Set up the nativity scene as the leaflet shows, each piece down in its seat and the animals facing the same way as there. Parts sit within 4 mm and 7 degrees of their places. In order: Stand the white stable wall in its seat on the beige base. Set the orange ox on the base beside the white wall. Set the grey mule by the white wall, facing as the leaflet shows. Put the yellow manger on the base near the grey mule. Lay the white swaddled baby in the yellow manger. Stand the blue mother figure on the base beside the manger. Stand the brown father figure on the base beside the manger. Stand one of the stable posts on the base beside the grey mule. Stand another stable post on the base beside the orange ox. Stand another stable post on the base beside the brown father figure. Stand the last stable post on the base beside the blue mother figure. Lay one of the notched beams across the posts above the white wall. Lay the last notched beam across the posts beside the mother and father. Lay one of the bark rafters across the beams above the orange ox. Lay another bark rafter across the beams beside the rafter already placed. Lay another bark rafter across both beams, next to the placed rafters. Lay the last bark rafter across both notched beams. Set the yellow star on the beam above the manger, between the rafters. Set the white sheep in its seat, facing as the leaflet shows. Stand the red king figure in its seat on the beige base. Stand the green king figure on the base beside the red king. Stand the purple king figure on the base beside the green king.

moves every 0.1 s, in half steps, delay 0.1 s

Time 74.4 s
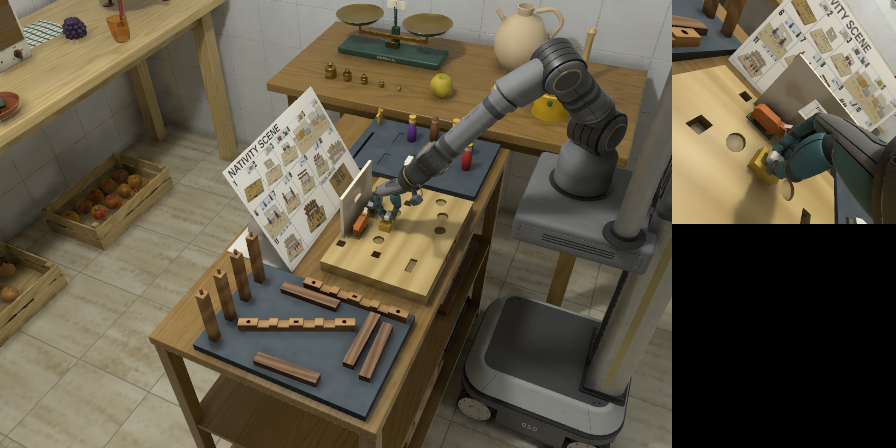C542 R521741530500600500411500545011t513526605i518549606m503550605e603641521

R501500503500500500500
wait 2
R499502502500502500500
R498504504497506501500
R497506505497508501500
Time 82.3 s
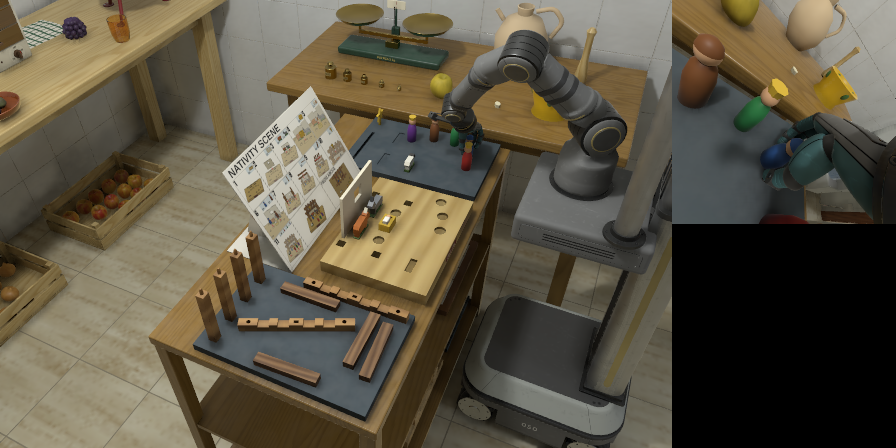C542 R585751612500600500572500569035t513516604i518563605m503563605e592646544

Rt500504500i500496500m500495500
Rt500504500i500496500m500495500
Rt500504500i500496500m500495500
Rt500504500i500496500m500495500
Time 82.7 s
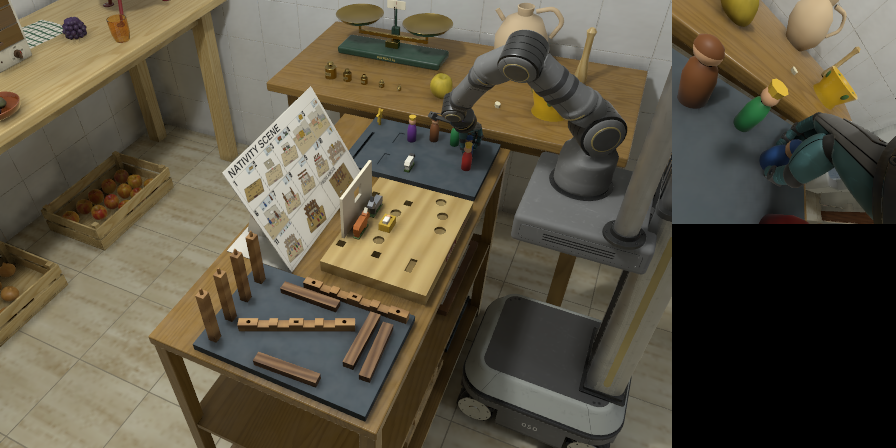C542 R585751612500600500572500569026t513520605i518559605m503557605e592646544

Rt500499500i500501500m500495500
Rt500502500i500499500m500499500
Rt500505499i500498499m500500499
hold
Rt500506498i500497499m500499499
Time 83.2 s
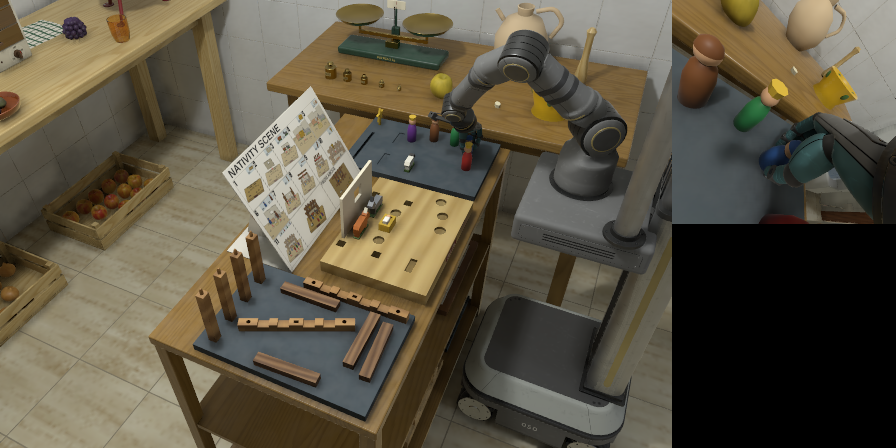C542 R585751612500600500572500569024t513520605i518558605m503555606e592646544

R501498503t500505499i500497500m500498500
R501490503
R499476502
R496444500500496500500
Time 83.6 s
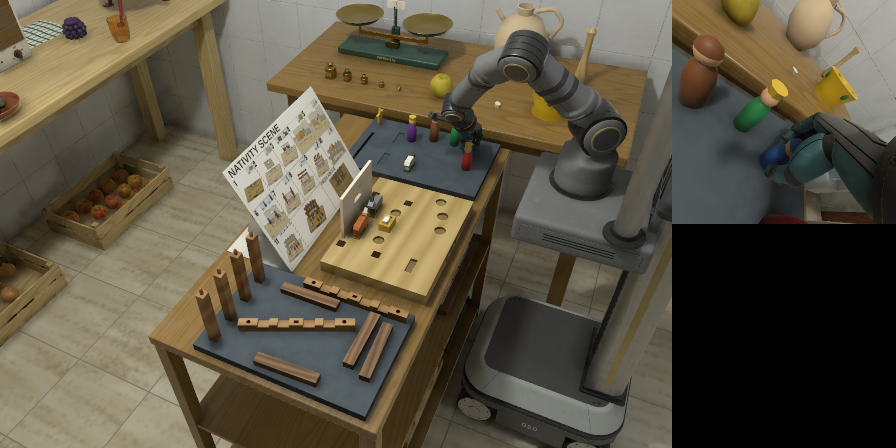C542 R585750612500600500572500569023t513521604i518558605m503556606e592646544

R487412498500488500500
R470392492500470500500
R452392481500450500500
R435410464500434500500
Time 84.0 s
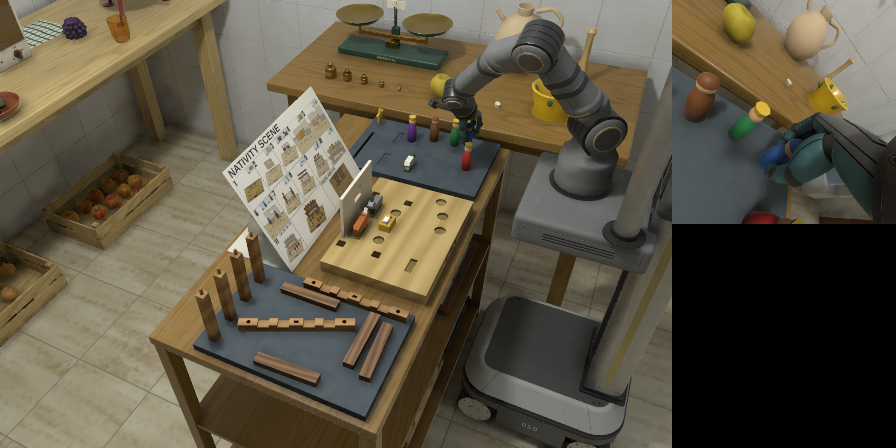C542 R583738611500600500568500574023t513521604i518558606m503555606e600639542

R423428449500426500500
R414448434500422500500
R410460425500422500500
R407472417500422500500
